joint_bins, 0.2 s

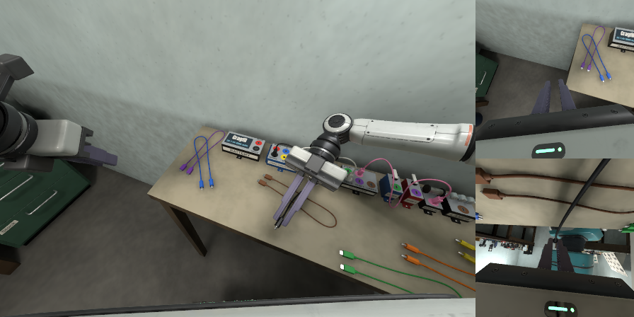R joints 83 48 -105 95 147 -81 72, 298 -113 940, -67 59 -46, -67 -75 1, 11. L joints 118 78 -103 139 79 -81 61, 411 290 1036, 47 1 -88, 0 -100 -1, 21. Torso joints 374. Base. Head -2 50. Camera 148 -3 1339, 65 -3 -76, -4 -100 0

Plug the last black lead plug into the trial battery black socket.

152 135 122 148 114 152 157 0 128 128 128 128 128 128 128 41 128 128 128 128 128 128
